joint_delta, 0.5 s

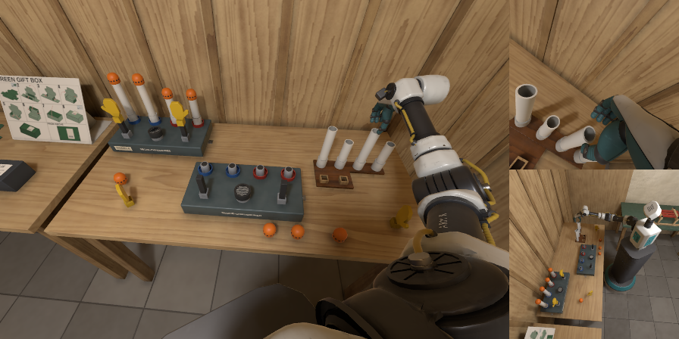R joints 30 60 61 48 -65 4, 459 -714 239, 2 0 -100, 88 -48 2, 50, tips 15 14 124, 21 79 125, 4 79 125, -12 80 122, -27 82 109. Torso joints 420. Base. Head -25 48. Camera 65 -41 721, 60 -28 -75, -42 -91 0

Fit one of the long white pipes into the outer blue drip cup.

R535486460473501481501t500500500m500500500r500500500l500500500 B500500500
